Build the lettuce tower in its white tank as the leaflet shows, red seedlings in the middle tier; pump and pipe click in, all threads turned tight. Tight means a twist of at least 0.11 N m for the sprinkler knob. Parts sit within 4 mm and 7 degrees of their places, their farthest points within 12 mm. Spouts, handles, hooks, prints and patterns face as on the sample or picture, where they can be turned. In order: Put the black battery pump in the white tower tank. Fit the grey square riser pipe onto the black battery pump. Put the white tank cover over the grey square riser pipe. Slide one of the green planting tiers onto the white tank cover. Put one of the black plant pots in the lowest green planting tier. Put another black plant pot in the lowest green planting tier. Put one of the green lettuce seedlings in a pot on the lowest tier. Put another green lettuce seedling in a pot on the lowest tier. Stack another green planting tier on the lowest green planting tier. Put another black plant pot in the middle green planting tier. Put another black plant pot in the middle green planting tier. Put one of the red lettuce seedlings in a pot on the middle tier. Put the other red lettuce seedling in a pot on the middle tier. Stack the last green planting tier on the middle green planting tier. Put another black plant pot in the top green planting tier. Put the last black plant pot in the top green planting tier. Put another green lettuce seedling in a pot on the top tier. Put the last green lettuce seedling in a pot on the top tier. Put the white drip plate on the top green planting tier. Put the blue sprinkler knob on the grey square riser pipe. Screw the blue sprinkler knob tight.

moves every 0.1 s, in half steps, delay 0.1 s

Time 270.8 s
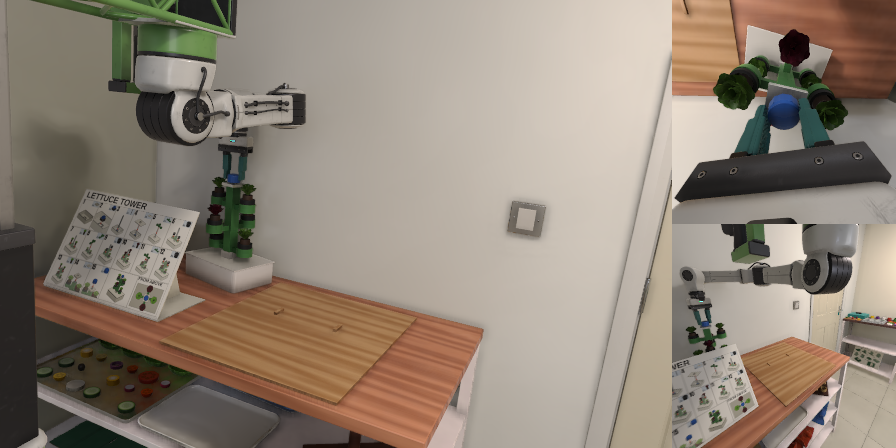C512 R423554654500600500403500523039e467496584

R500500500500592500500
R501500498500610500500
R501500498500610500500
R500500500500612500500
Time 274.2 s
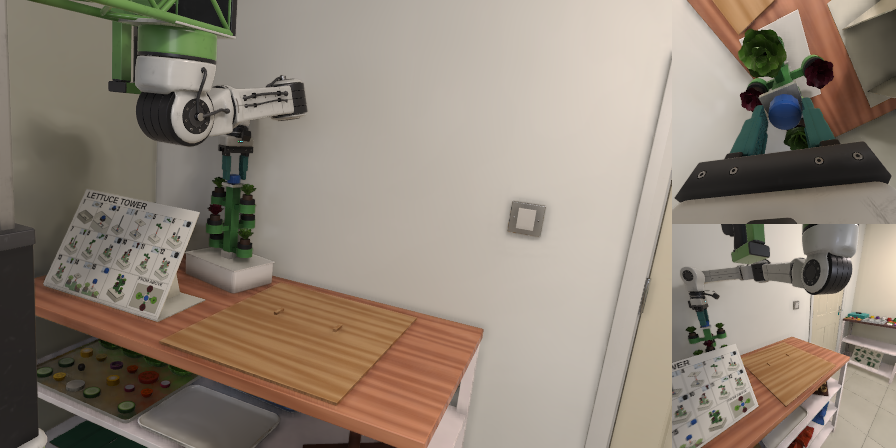C512 R423554654500600500424500435046e466490583

R500500500500408500500
R500500500500390500500
R500500500500390500500
R500498500500388500500
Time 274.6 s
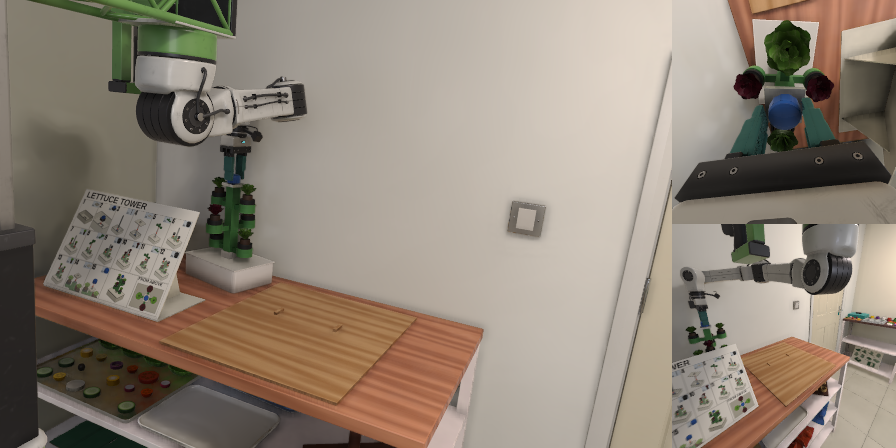C512 R423554654500600500476500403046e467492584

R498498499500388500500
R500500497500388500500
R501500498500388500500
R500500500500388500500
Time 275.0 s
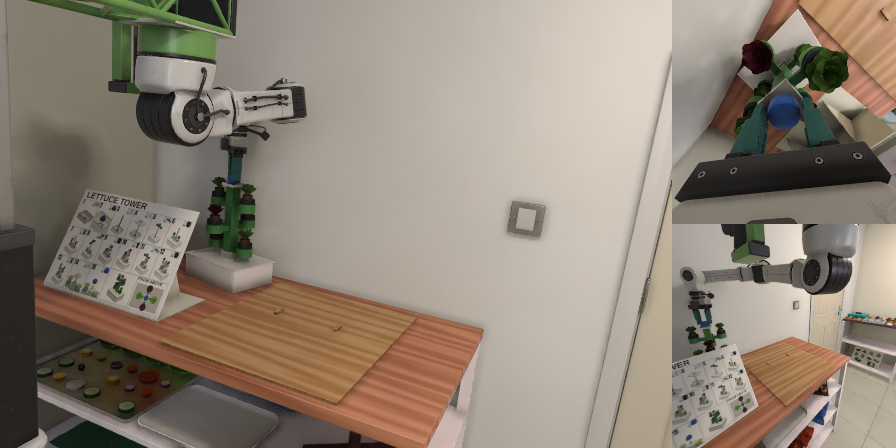C512 R423554654500600500555500417046e467493584

R500498500500388500500
R500498500500388500500
R500498500502388501500
R500500500502388501500
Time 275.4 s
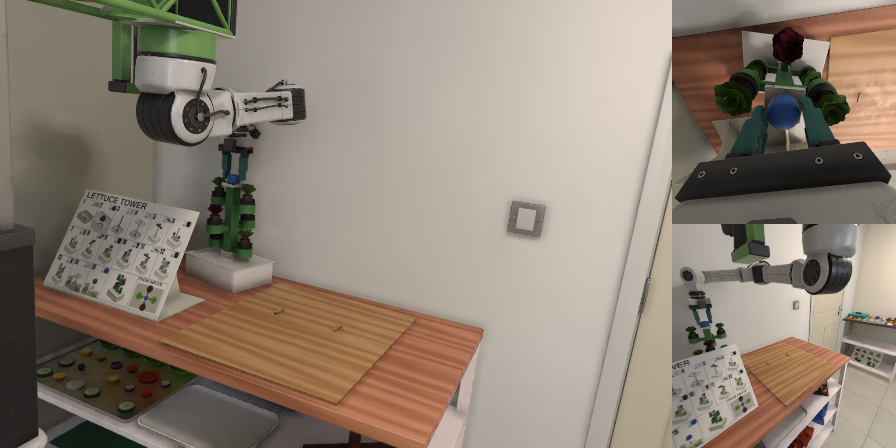C512 R423554654500600500599500484046e467494584

R501500498500388500500
R501500498500388500500
R498500499500388500500
R498498499500388500500
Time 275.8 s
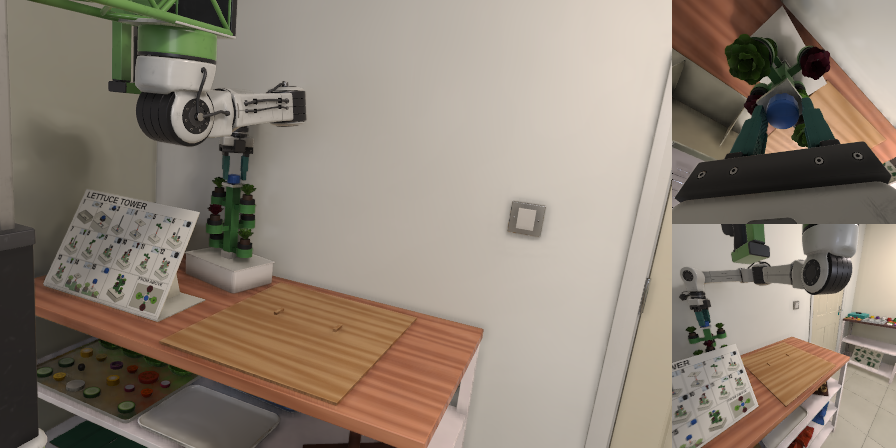C512 R424554654500600500579500562046e467495584

R497498500500388500500
R500500500500388500500
R500500500500388500500
R501500498500388500500
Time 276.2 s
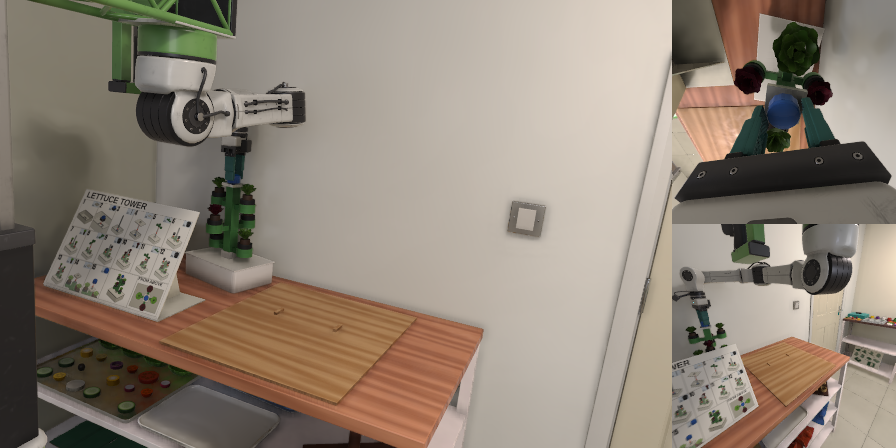C512 R423554654500600500519500598046e467495584

R501498498500388500500
R500498500500388500500
R500498500500388500500
R500500500500388500500
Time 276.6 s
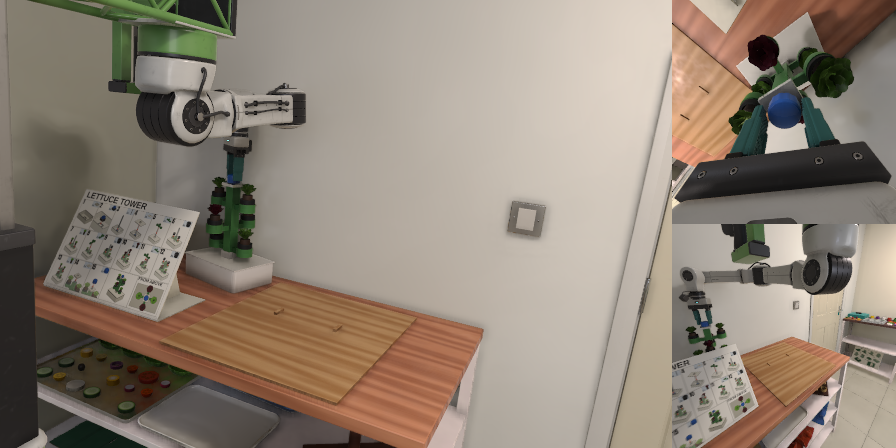C512 R423554654500600500432500574046e467496584

R500500500500394500500
R500500500500432500500
hold
hold
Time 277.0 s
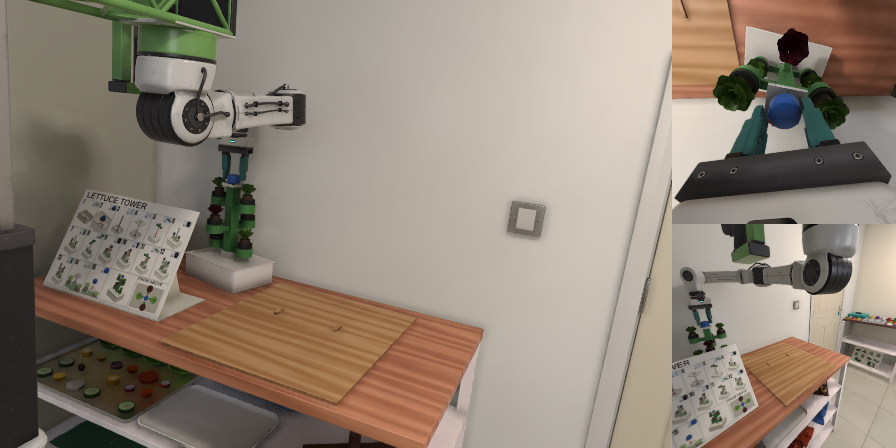C512 R423554654500600500402500522046e467496584

R500498500500500500488
hold
hold
hold
hold
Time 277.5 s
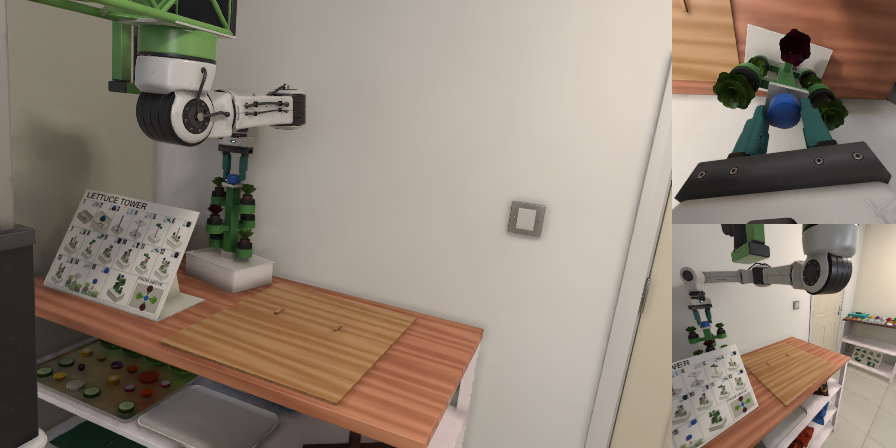C512 R423554654500600500402500522039e467496584

R501500498
hold
hold
R501500498500544500500
R501500498500586500500
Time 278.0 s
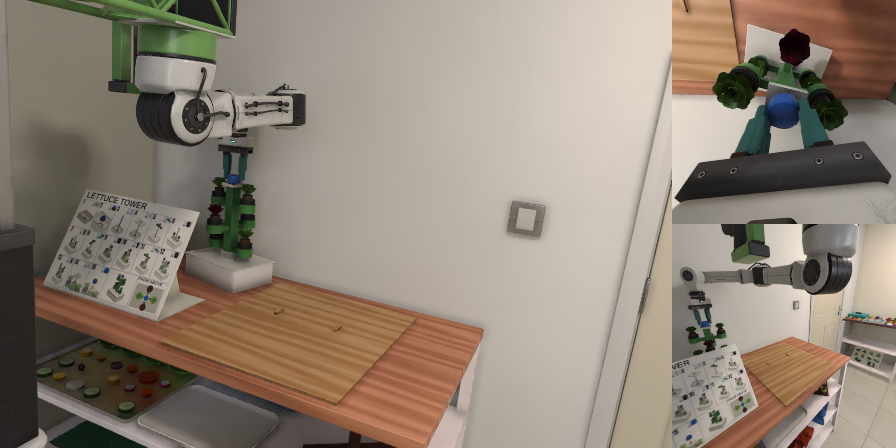C512 R423554654500600500406500533038e467496584

R500500500500604500500
R500500500500606500500
R500500500500606500500
R500500500500604500500
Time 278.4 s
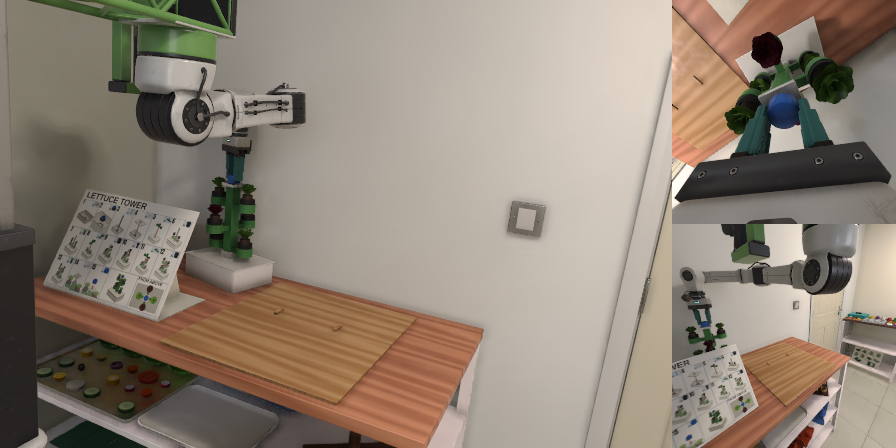C512 R423554654500600500455500589038e467495584

R500500500500604500500
R500500500500606500500
R501500498500606500500
R500500500500606500500
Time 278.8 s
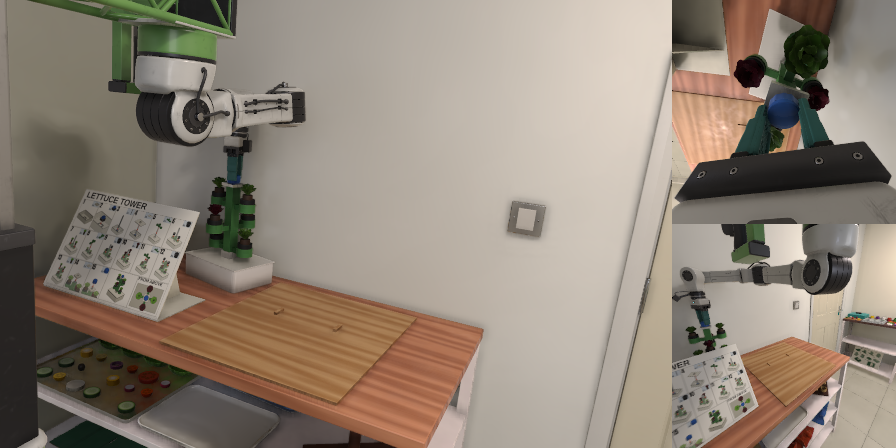C512 R423554654500600499521501598038e466495584

R500500500501606498500e501502498
R500500500501606498500
R500500500500604500500
R500500500501604498500
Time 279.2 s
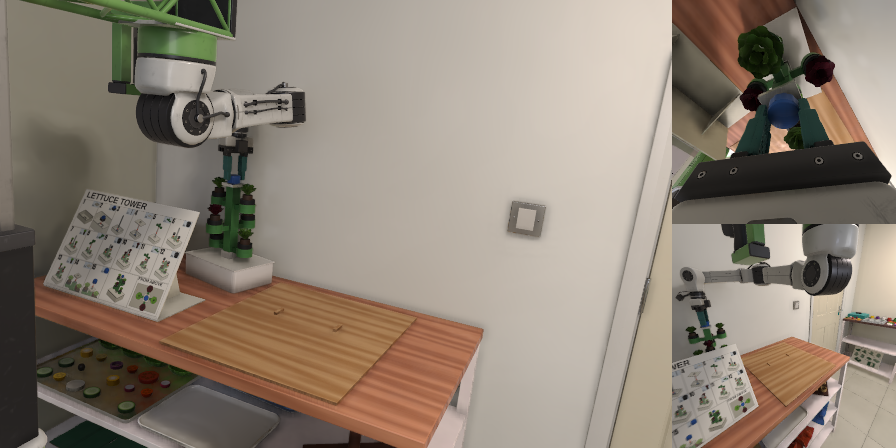C512 R423554654500600499588501547038e467495584

R500500500501606498500
R502500501501606498500
R502500501501606498500
R502500501501606498500
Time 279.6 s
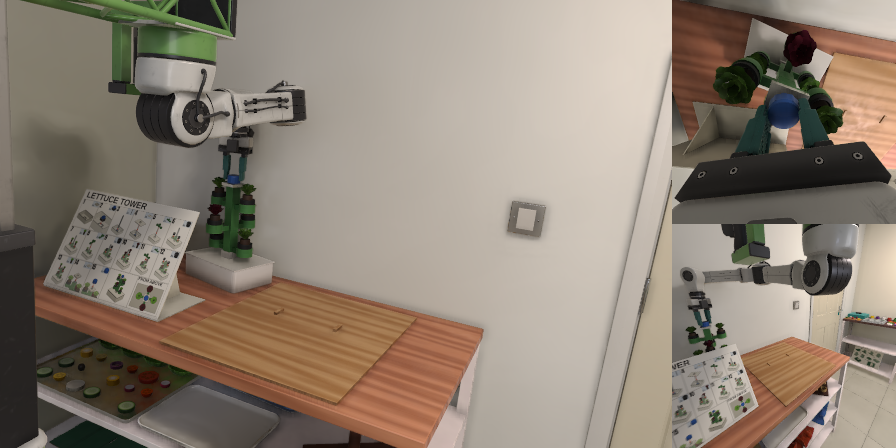C512 R423554654500600500598500481038e467494584

R502500501500606500500
R502500501500604500500
R503500500500604497500
R503500500500602497500
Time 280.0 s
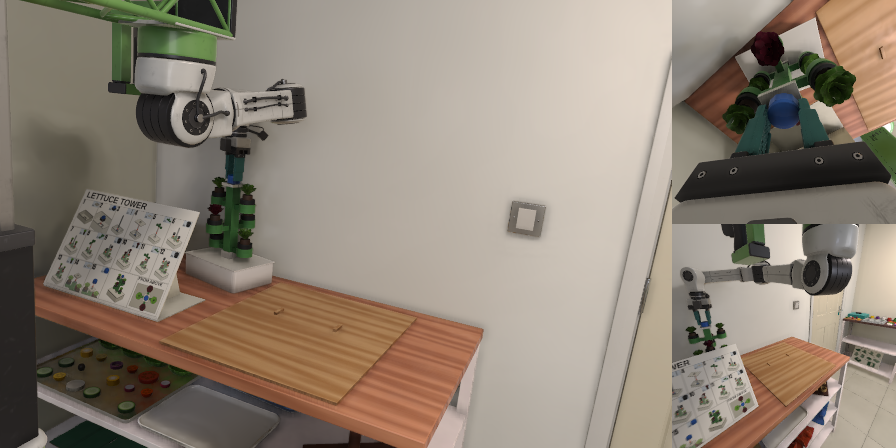C512 R423554654500600500549500413038e466492584

R503500500500586500500
R503500500500568500500
R503500500498560499500
R503500500498558499500
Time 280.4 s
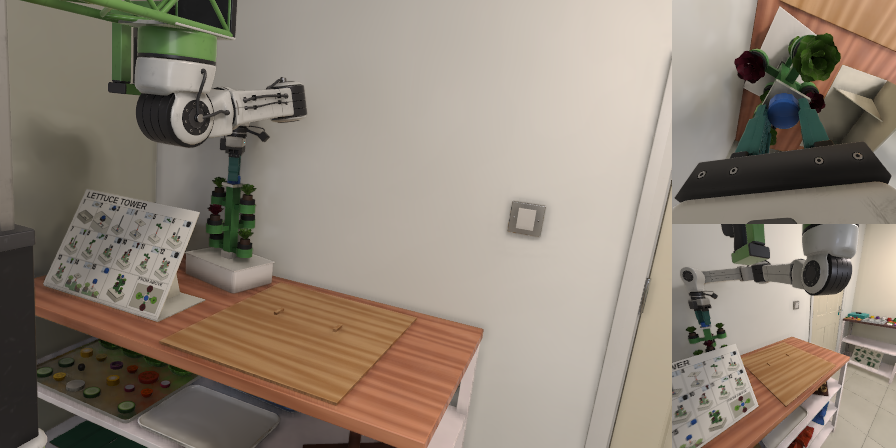C512 R423554654500600500496500400038e466492584

R503500500500556500500
R503500500500554500500e502504501
R503500500498546499500
R503500500498536499500
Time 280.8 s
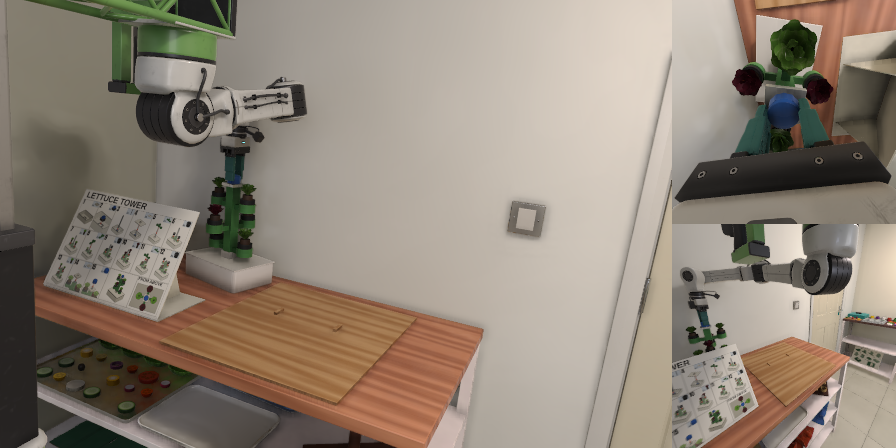C512 R423554654500600500459500409038e466492584

R501500498500530500500
R501500498500526500500
R503500500500516500500
hold
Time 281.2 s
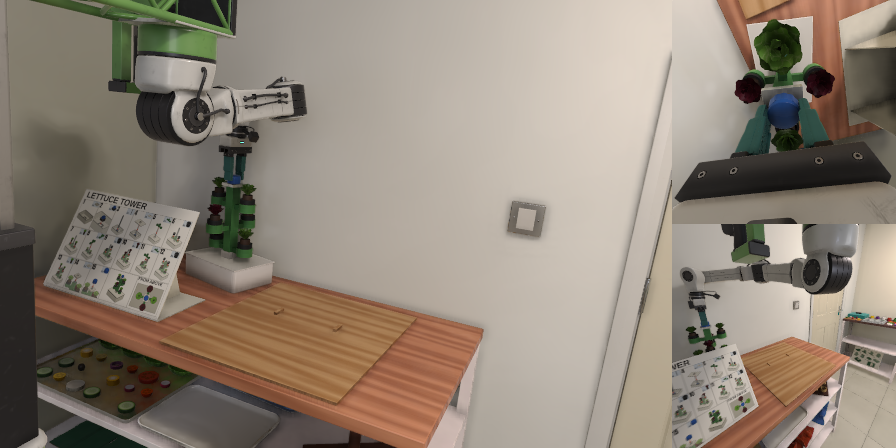C512 R423554654500600500444500417038e466491584

hold
R501500498500502500512
hold
hold
hold
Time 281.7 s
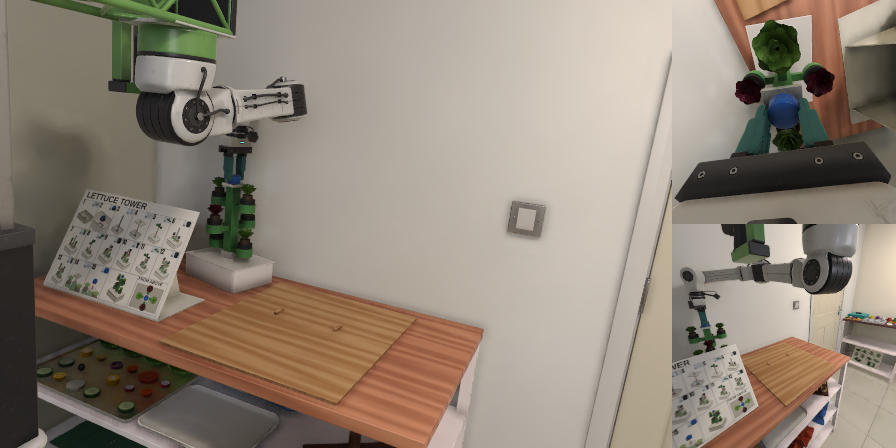C512 R423554654500600500443500418038e467491584

hold
hold
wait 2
R500498500
R500496500
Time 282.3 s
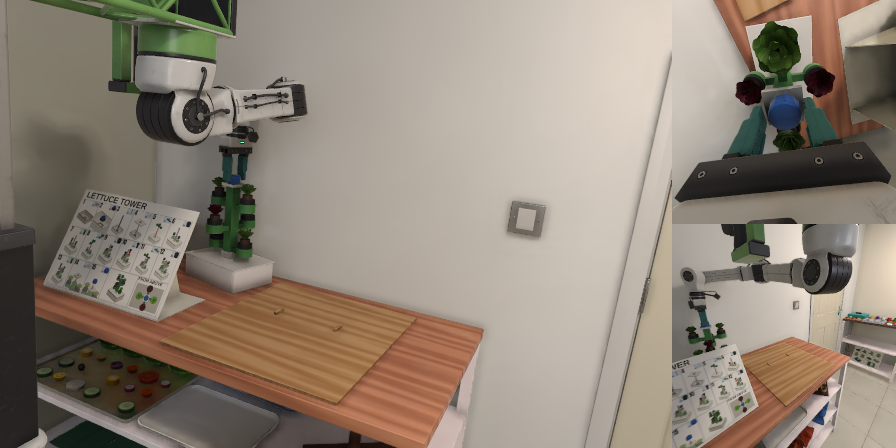C512 R423554654500600500443500418050e467491584

R500486500
R500472497500498500530
R497460490500492500500
R491454481500488500500
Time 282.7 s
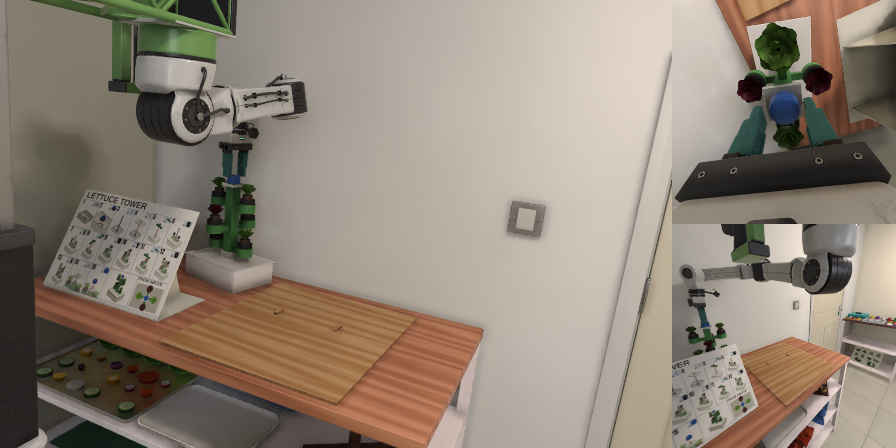C512 R423549653500600500445500417050e467489583

R482458460500482500500
R472466439498478499500
R467476428498476499500
R466482430500478500500
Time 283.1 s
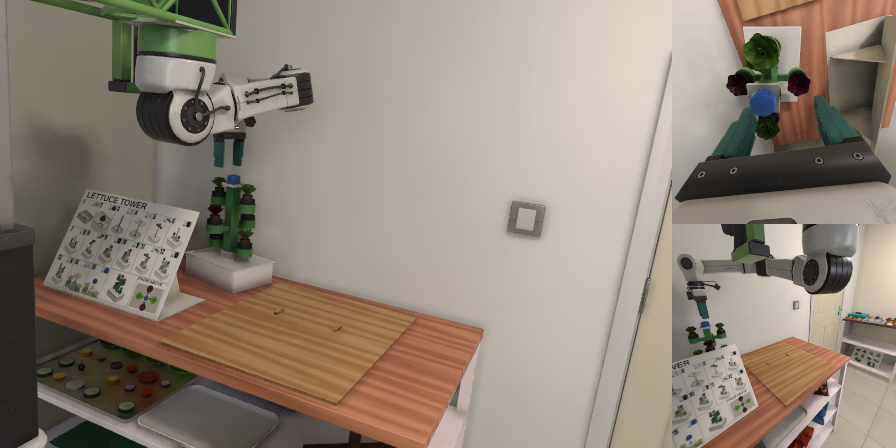C512 R418542642500600500458500409080e471483579

R475490446500486500500
R484494464
R491498481
hold
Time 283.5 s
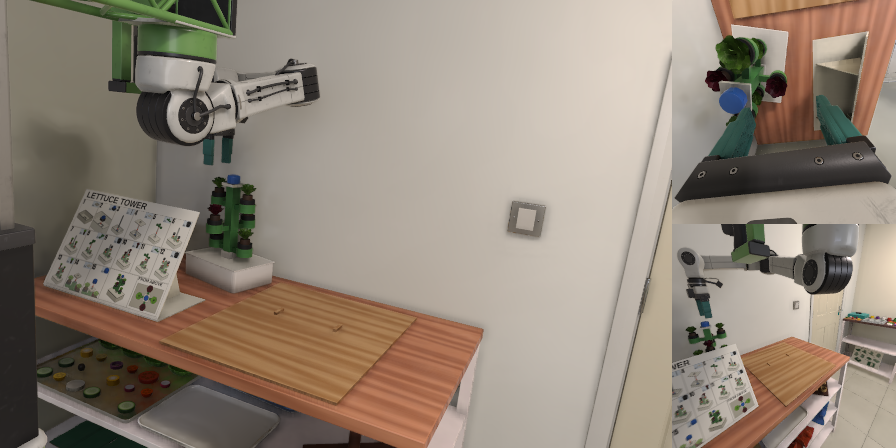C512 R414541634500600500464501407080e474481577

hold
hold
hold
hold
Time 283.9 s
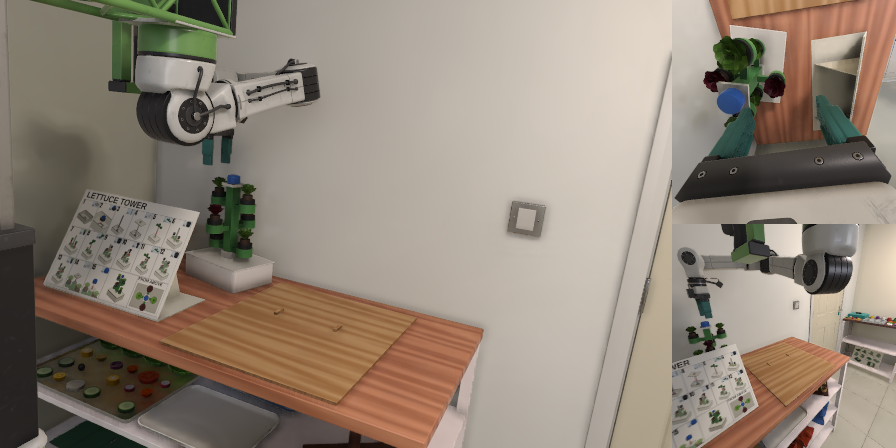C512 R414541634500600500464500407080e474481577

hold
R500498500
hold
hold
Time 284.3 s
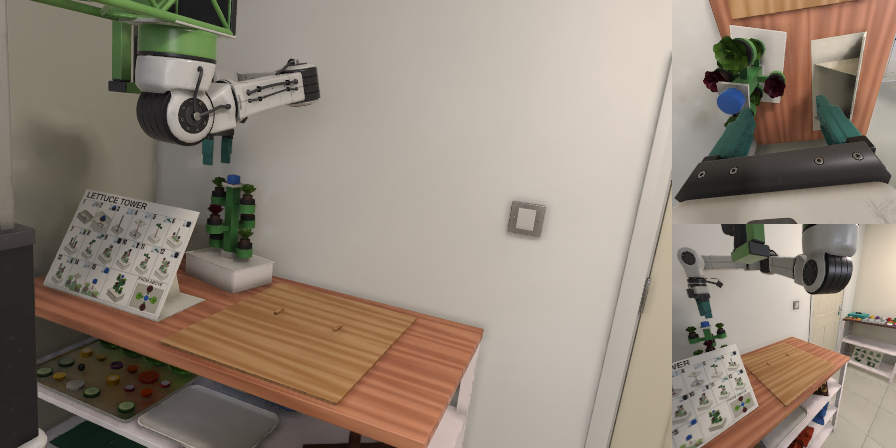C512 R414541634500600500464500407080e474481577

done
